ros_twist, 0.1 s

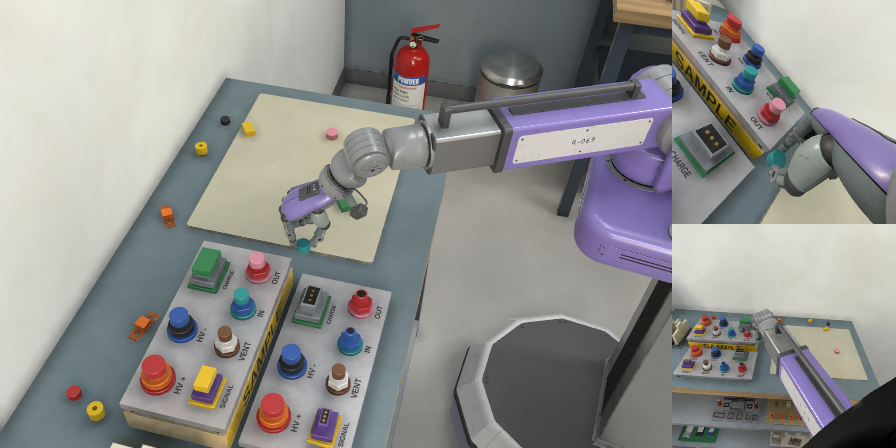R 612 405 114, 1 0 -100, 91 40 0, 5, tips 16 28 122, 16 63 122, 7 32 70, -8 29 65, -17 31 57. Base. Camera 230 1204 1086, 25 -64 -72, -93 -38 1

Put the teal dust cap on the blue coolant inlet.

twist: {linear: {x: -0.231, y: 0.192, z: 0.009}, angular: {x: 0.00, y: 0.00, z: 0.00}}
gripper: {position: 0.000}
thumb: {thumb_x: 0.000, thumb_y: 0.000, thumb_z: 0.000}
index: {index_x: 0.000, index_y: 0.000, index_z: 0.000}
middle: {middle_x: 0.000, middle_y: 0.000, middle_z: 0.000}
ring: {ring_x: 0.000, ring_y: 0.000, ring_z: 0.000}
little: {little_x: 0.000, little_y: 0.000, little_z: 0.000}
cmd_vel: {linear: {x: 0.000, y: 0.000}, angular: {z: 0.00}}
